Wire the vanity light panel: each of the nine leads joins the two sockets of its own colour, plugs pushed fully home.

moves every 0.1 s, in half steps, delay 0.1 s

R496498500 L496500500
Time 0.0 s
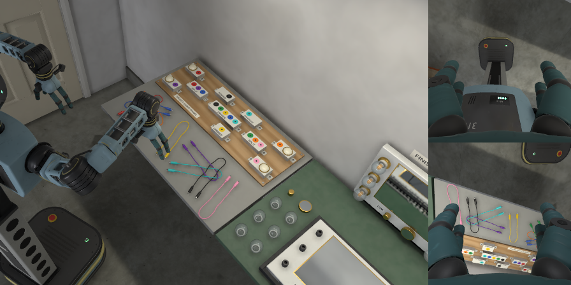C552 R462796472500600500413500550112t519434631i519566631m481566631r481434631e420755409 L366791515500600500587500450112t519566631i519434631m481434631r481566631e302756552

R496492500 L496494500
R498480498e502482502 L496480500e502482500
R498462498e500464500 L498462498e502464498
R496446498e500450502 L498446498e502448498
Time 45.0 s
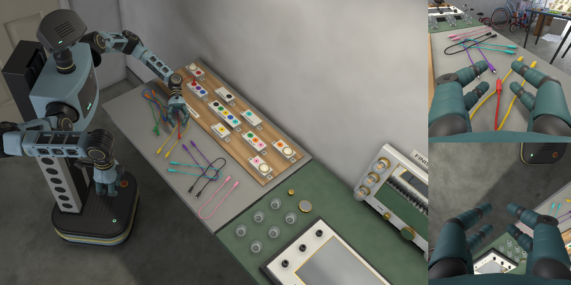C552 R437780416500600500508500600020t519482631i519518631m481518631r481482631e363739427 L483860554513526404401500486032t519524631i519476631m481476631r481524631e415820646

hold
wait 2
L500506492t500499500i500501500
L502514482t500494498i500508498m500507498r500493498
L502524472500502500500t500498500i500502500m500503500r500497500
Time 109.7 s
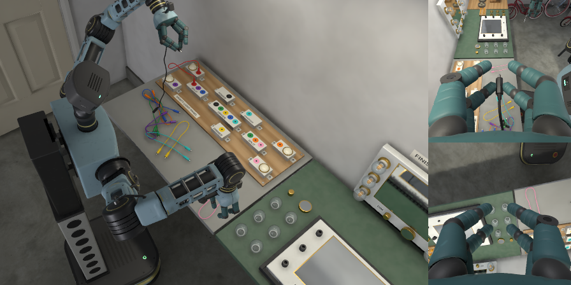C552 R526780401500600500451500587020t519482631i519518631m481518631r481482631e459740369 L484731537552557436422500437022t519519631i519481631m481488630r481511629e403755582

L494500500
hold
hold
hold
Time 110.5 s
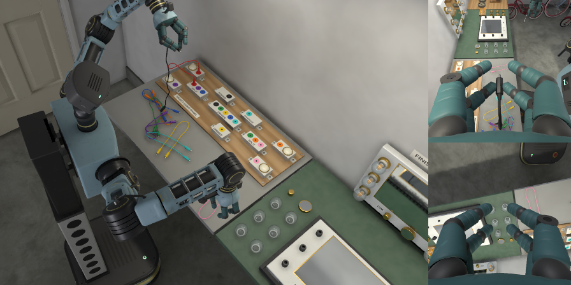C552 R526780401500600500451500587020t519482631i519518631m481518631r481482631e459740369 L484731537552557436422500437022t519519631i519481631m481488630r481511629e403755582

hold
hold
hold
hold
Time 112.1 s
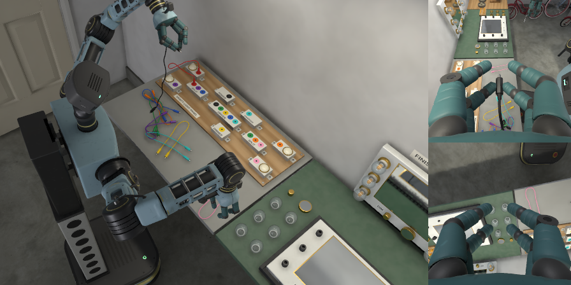C552 R526780401500600500451500587020t519482631i519518631m481518631r481482631e459740369 L484731537552557436422500437022t519519631i519481631m481488630r481511629e403755582

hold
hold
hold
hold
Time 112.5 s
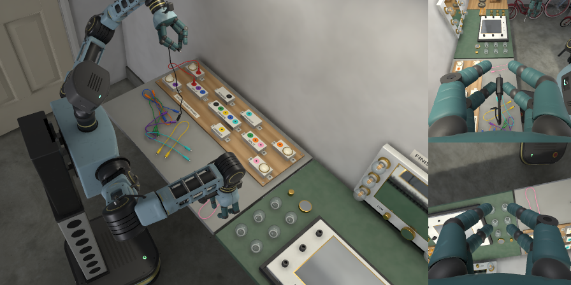C552 R526780401500600500451500587020t519482631i519518631m481518631r481482631e459740369 L484731537552557436422500437022t519519631i519481631m481488630r481511629e403755582

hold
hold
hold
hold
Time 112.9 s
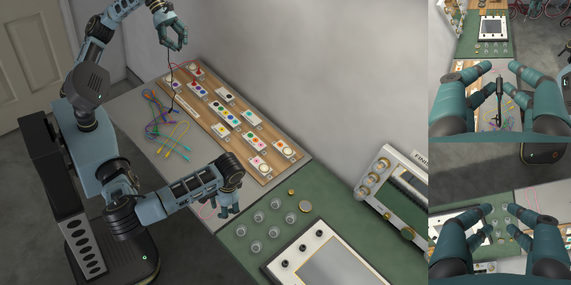C552 R526780401500600500451500587020t519482631i519518631m481518631r481482631e459740369 L484731537552557436422500437022t519519631i519481631m481488630r481511629e403755582

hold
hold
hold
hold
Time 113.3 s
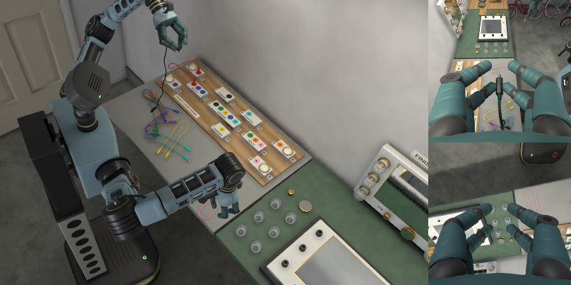C552 R526780401500600500451500587020t519482631i519518631m481518631r481482631e459740369 L484731537552557436422500437022t519519631i519481631m481488630r481511629e403755582

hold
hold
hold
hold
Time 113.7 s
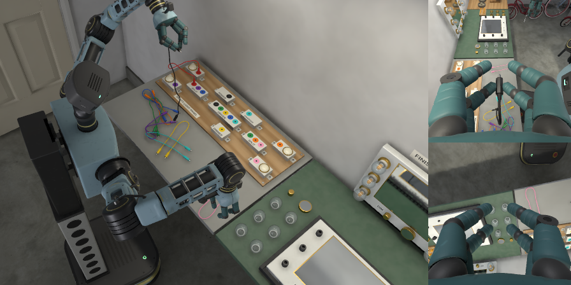C552 R526780401500600500451500587020t519482631i519518631m481518631r481482631e459740369 L484731537552557436422500437022t519519631i519481631m481488630r481511629e403755582

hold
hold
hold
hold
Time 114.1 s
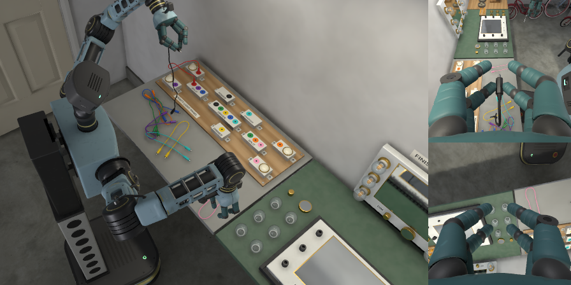C552 R526780401500600500451500587020t519482631i519518631m481518631r481482631e459740369 L484731537552557436422500437022t519519631i519481631m481488630r481511629e403755582

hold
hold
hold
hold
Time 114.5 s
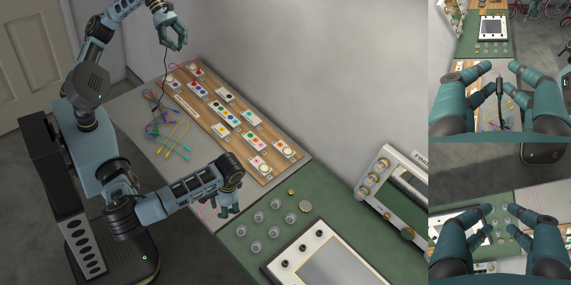C552 R526780401500600500451500587020t519482631i519518631m481518631r481482631e459740369 L484731537552557436422500437022t519519631i519481631m481488630r481511629e403755582

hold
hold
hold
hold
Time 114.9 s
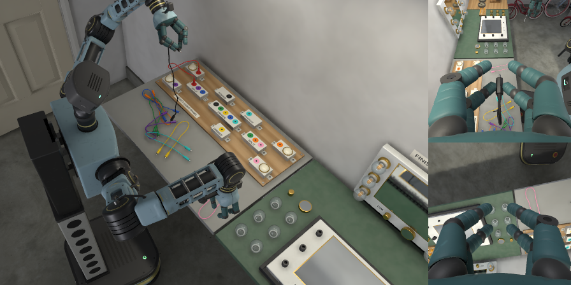C552 R526780401500600500451500587020t519482631i519518631m481518631r481482631e459740369 L484731537552557436422500437022t519519631i519481631m481488630r481511629e403755582

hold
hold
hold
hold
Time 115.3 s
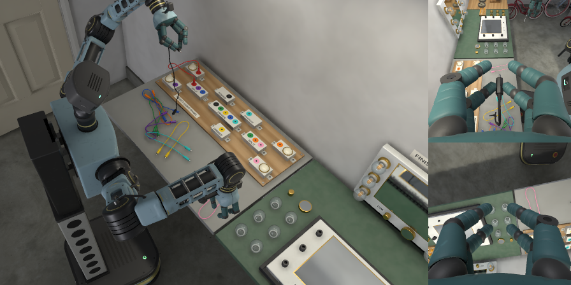C552 R526780401500600500451500587020t519482631i519518631m481518631r481482631e459740369 L484731537552557436422500437022t519519631i519481631m481488630r481511629e403755582

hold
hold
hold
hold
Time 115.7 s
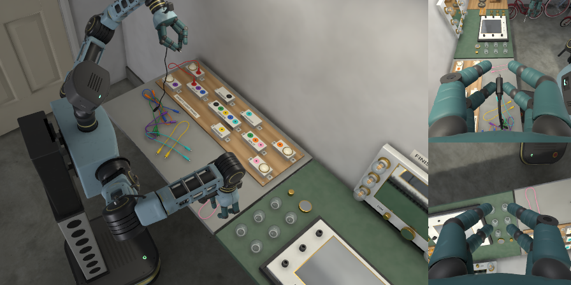C552 R526780401500600500451500587020t519482631i519518631m481518631r481482631e459740369 L484731537552557436422500437022t519519631i519481631m481488630r481511629e403755582

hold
B503501495
B512504482
L500500502 B524508464
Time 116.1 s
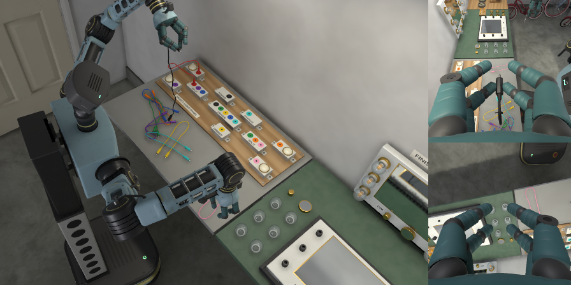C552 R526780400500600500452500588020t519482631i519518631m481518631r481482631e458740369 L485731536551557436422501438022t519519631i519481631m481488630r481511629e407755583

B535511448
B541512439
B541512439
B537511445
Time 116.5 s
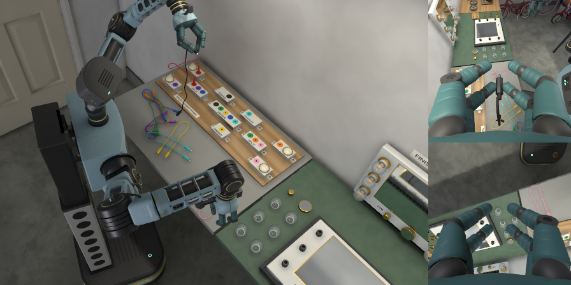C552 R526780394500600500464500593020t519482631i519518631m481518631r481482631e455740371 L503731534542557430414501449022t519519631i519481631m481488630r481511629e430755590

B528508458
B516505476
hold
hold
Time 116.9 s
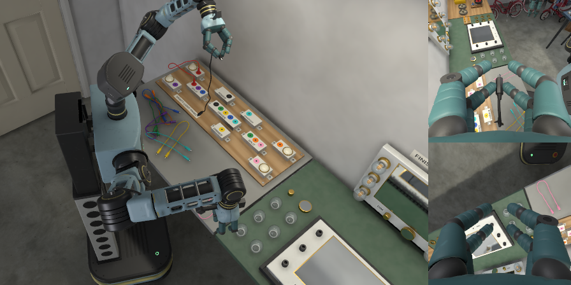C552 R527780388500600500476500597020t519482631i519518631m481518631r481482631e451740374 L522732529533557425408500460022t519519631i519481631m481488630r481511629e455755595

L492498502500500500500
hold
hold
hold
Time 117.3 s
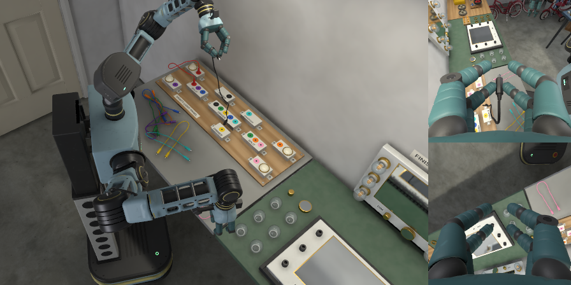C552 R525780387500600500476500597020t519482631i519518631m481518631r481482631e452740374 L520731529533557425408500460022t519519631i519481631m481488630r481511629e455755594

hold
hold
L494498500
hold
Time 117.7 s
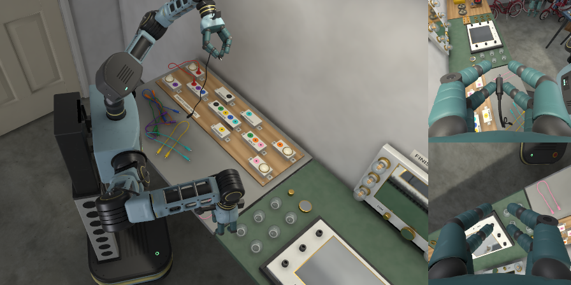C552 R526780388500600500476500597020t519482631i519518631m481518631r481482631e452740374 L521731529533557425408500460022t519519631i519481631m481488630r481511629e455755594

L500502500500498500500
L500502496500494500500
L500504488500488500500
L500506480500480500500
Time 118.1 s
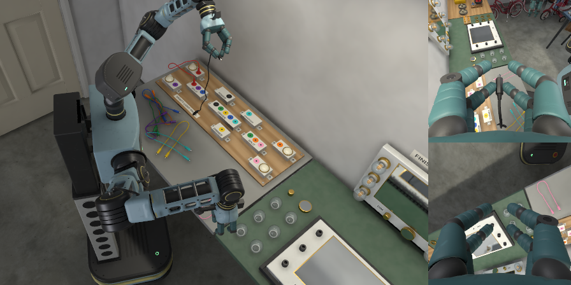C552 R526780388500600500476500597020t519482631i519518631m481518631r481482631e452740374 L521732529534557425409500459022t519519631i519481631m481488630r481511629e455755594

L504512472502470500500
L506516464502462500500
L508518460502456500500
L508518458500454500500
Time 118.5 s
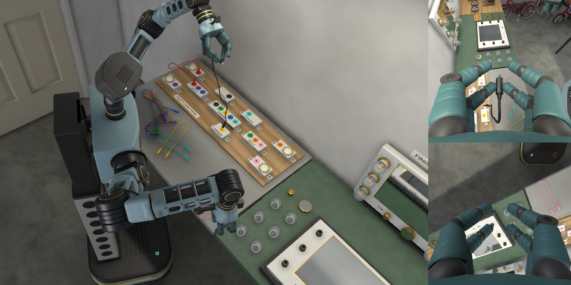C552 R526780388500600500476500597020t519482631i519518631m481518631r481482631e452740374 L523734524547558433418500443022t519519631i519481631m481488630r481511629e452753595

L508520460500454500500
L508520460500454502500
L508522464502452502500e490460478
L508526468502452502500e492458474
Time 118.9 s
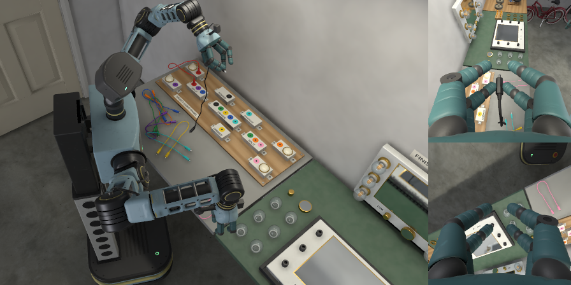C552 R526780388500600500476500597020t519482631i519518631m481518631r481482631e452740374 L525737518561558447434500425022t519519631i519481631m481488630r481511629e450750594

L508548476502454504500e492466478
L506574486504456506500
L500598502506462510500
L494612520506470514500
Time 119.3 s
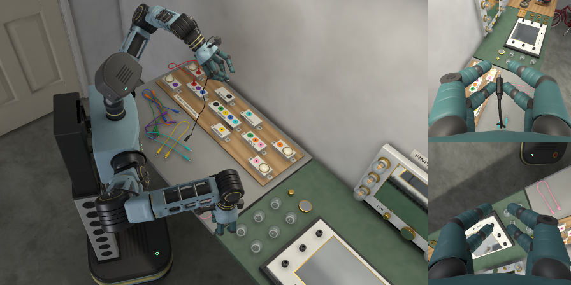C552 R526780387500600500476500597020t519482631i519518631m481518631r481482631e452740374 L527745514572561466458500409022t519519631i519481631m481488630r481511629e449744590

L480614540504478516500
L467608558504482518500e472532536
L453594575504486520500e457536544
L443578585506488520500
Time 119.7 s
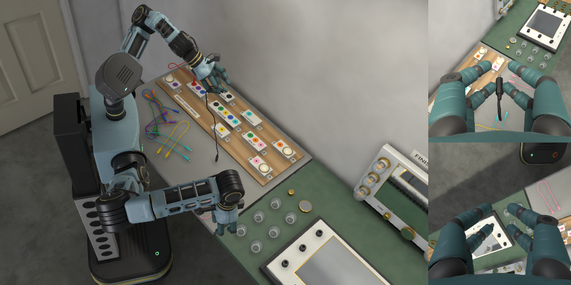C552 R526780388500600500476500597020t519482631i519518631m481518631r481482631e452740374 L525765519571568480472500404022t519519631i519481631m481488630r481511629e447748593

L435566591506488520500
L431560595506488520500
L431554599504488520500
L431552599504490520500
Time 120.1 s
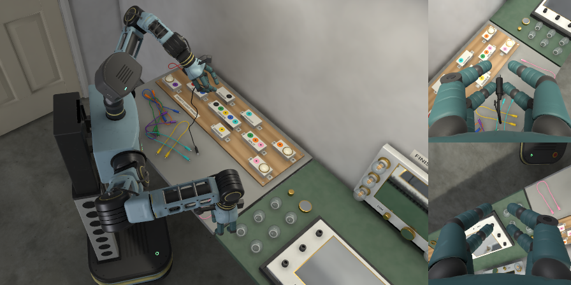C552 R526780388500600500476500597020t519482631i519518631m481518631r481482631e452740374 L515778534564575487479500402022t519519631i519481631m481488630r481511629e437756602

L433552601504490522500
L437556603504490524500
L449562605504490526500
L463568604504488530500
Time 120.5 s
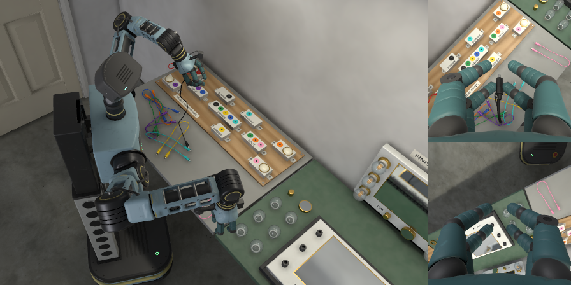C552 R526780388500600500476500597020t519482631i519518631m481518631r481482631e452740374 L502789554555583492486500401022t519519631i519481631m481488630r481511629e421772609

L483576604504488534500
L499582604504488538500
L519588600504488542500
L535590594505488544500
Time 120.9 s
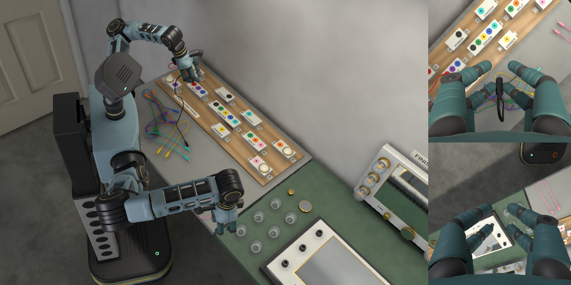C552 R526780388500600500476500597020t519482631i519518631m481518631r481482631e452740374 L499800569540591496492499400022t519519631i519481631m481488630r481511629e417778609

L549594587505490544500e568474497
L559594581505490544500
L569594573502492542500
L579594563502492540500
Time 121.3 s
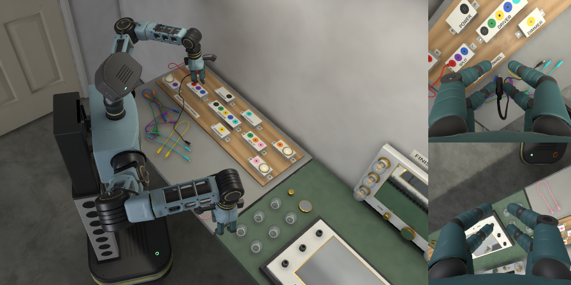C552 R526780388500600500476500597020t519482631i519518631m481518631r481482631e452740374 L506817585515599499498499400022t519519631i519481631m481488630r481511629e426775609

L589592547502494536500
L596590533502498532500
L594590519502500528500
L584590511500500526500e637534422
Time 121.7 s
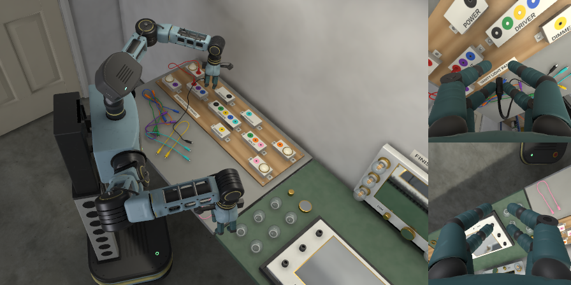C552 R526780388500600500476500597020t519482631i519518631m481518631r481482631e452740374 L522835595489599499502499400022t519519631i519481631m481488630r481511629e455773601

L560586505502500522500e611538425
L538576504502500516500
L520558500502502512500
L508540500
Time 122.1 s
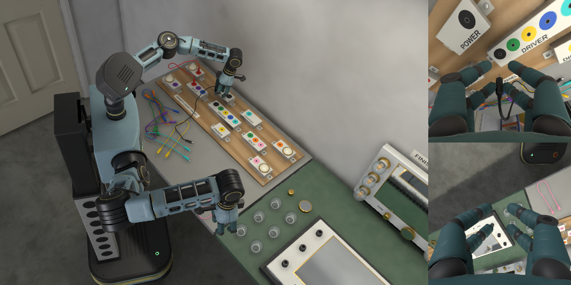C552 R526780388500600500476500597020t519482631i519518631m481518631r481482631e452740374 L531848596476597499503500400022t519519631i519481631m481488630r481511629e469779591

L502524498500500504500
hold
L498502500500500500500
L498498500
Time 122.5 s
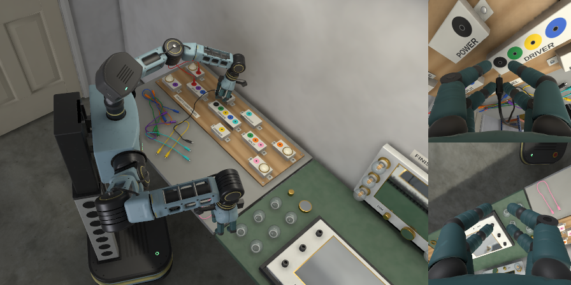C552 R526780388500600500476500597020t519482631i519518631m481518631r481482631e452740374 L532853596472596499503500400022t519519631i519481631m481488630r481511629e474783588

hold
L498500500
L498508500
L498520500
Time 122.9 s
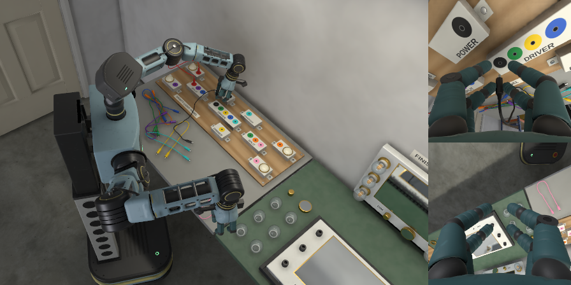C552 R526780388500600500476500597020t519482631i519518631m481518631r481482631e452740374 L533853596472596500502500400022t519519631i519481631m481488630r481511629e473782588

L500528498
L502534498500500502500
L502530498
L500524500
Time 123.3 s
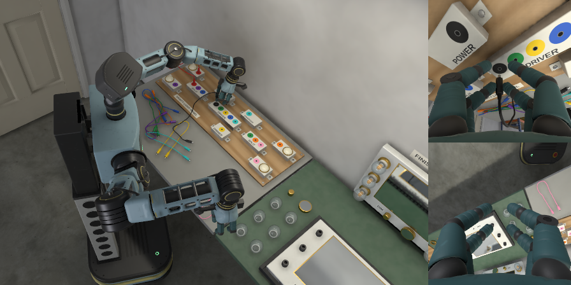C552 R526780388500600500476500597020t519482631i519518631m481518631r481482631e452740374 L533858596472596500502500400022t519519631i519481631m481488630r481511629e475785586

L494516500
L492510500
L490506500
L490504500
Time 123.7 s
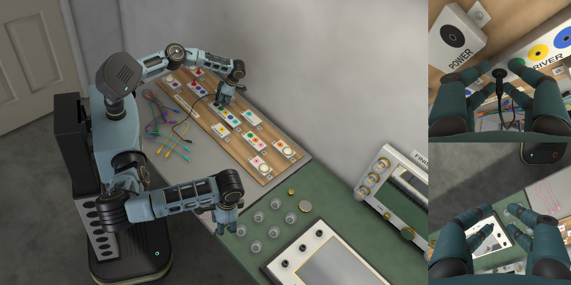C552 R526780388500600500476500597020t519482631i519518631m481518631r481482631e452740374 L533861596471596500502500400022t519519631i519481631m481488630r481511629e475787586

L494506500500500498500
L500506500500500496500
L502508502500500490500
L500510502500500484500
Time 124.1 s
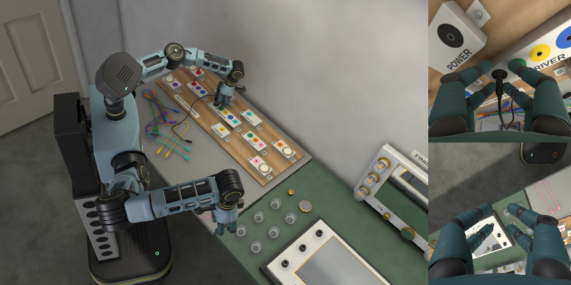C552 R526780388500600500476500597020t519482631i519518631m481518631r481482631e452740374 L532862596473596500502500400022t519519631i519481631m481488629r481511629e474787587

L496510502500500484500
hold
hold
hold
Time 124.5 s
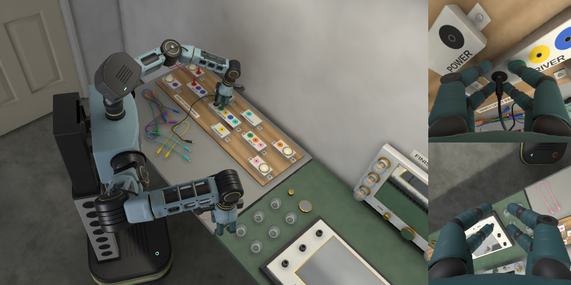C552 R526780388500600500476500597020t519482631i519518631m481518631r481482631e452740374 L532863596480598500502500400022t519519631i519481631m481489629r481511629e471786590

hold
hold
L500508502
L504508502
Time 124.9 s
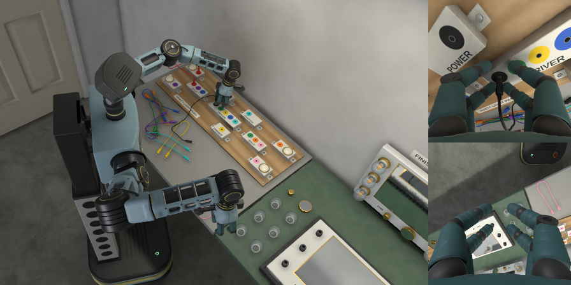C552 R526780387500600500476500597020t519482631i519518631m481518631r481482631e452740374 L532863596480598500502500400022t519519631i519481631m481489629r481511629e471786590

L506508502
hold
L502508502
hold
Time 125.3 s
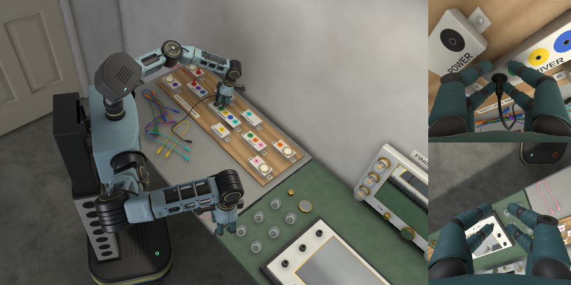C552 R526780387500600500476500597020t519482631i519518631m481518631r481482631e452740374 L533863596480598500502500400022t518519631i519481631m481489629r481511629e472787589

hold
L496502500m500513495r500488495
L494496500500500500500m500504498r500496498
L494496500t500501500i500499500m500499500r500501500
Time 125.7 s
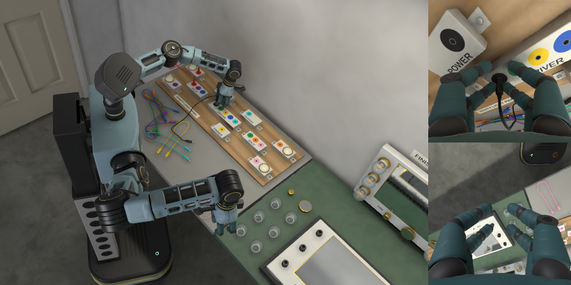C552 R526780388500600500476500597020t519482631i519518631m481518631r481482631e452740374 L533863596480598500502500400022t519519631i519481631m481488630r481511629e472787589

L494494500t500503500i500497500m500497500r500503500
L494486500t500502500i500498500
L494478500
L496472500
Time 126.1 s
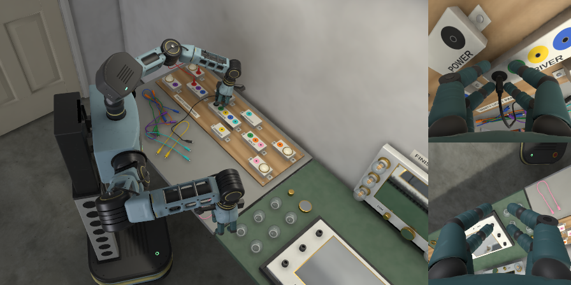C552 R526780388500600500476500597020t519482631i519518631m481518631r481482631e452740374 L533862596480598500502500400026t519521631i519479631m481486630r481514629e471786591

L498474500m500496501r500504501
L498482502m500495501r500505501
L498490500m500495501r500505501
Lm500496501r500504501
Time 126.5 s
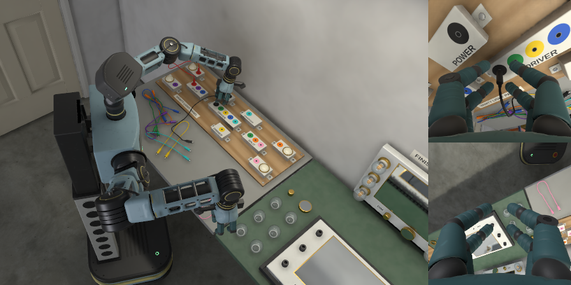C552 R526780388500600500476500597020t519482631i519518631m481518631r481482631e452740374 L533858596480598500502500400026t519521631i519479631m481482630r481518630e470784591

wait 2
L498500500
L500500500m500499500
Lr500501500
hold
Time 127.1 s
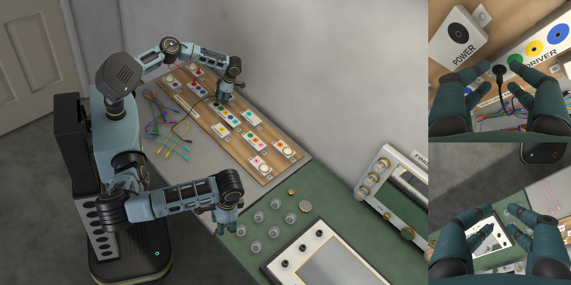C552 R526780388500600500476500597020t519482631i519518631m481518631r481482631e452740374 L533858596479598500502500400026t519521631i519479631m481479631r481520631e470784591

hold
Lm500508500r500492500
Lm500517494r500483495
Lm500517494r500483494
Lm500517493r500483493
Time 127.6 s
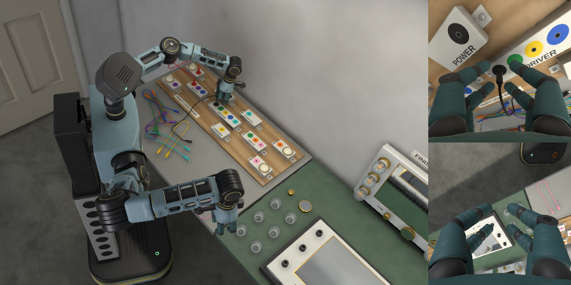C552 R526780388500600500476500597020t519482631i519518631m481518631r481482631e452740374 L533858596479598500502500400026t519521631i519479631m481491628r481509628e470784591

Lm500515494r500485493
Lm500516492r500484491
hold
Lm500515492r500483491
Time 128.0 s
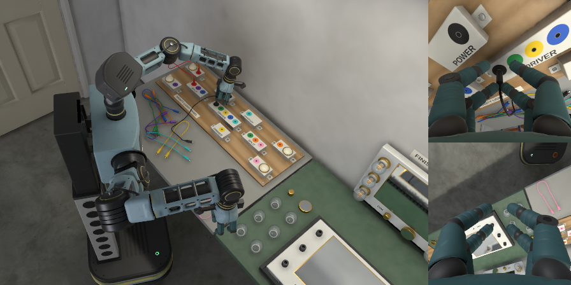C552 R526780388500600500476500597020t519482631i519518631m481518631r481482631e452740374 L533858596479598500502500400026t519521631i519479631m481492628r481509628e470784591

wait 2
L500500500
L500504500
L500510500
L498518500e508504494
L498524500
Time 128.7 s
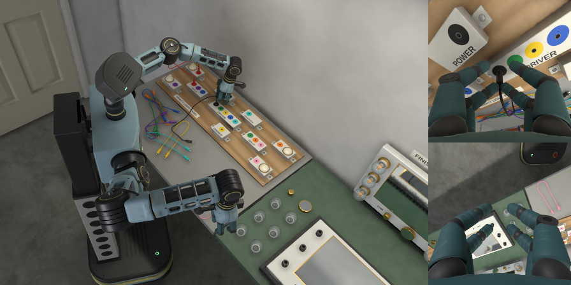C552 R526780388500600500476500597020t519482631i519518631m481518631r481482631e452740374 L533858596479598500502500400026t519521631i519479631m481492628r481509628e470784591

L498530500
L498532502500500498500
L498530502
L498532502
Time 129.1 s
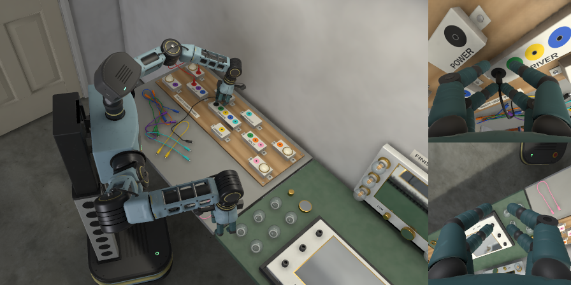C552 R526780387500600500476500597020t519482631i519518631m481518631r481482631e452739374 L533860595479598500502500400026t519521631i519479631m481491627r481508627e472785590

L498532502
hold
hold
hold
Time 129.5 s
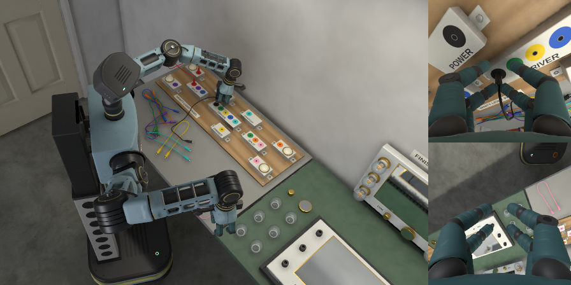C552 R525780387500600500476500597020t519482631i519518631m481518631r481482631e452739374 L533860595479598500502501400026t519521631i519479631m481491626r481508626e472785589

L498514504
L496500504
L496492504
L496486504
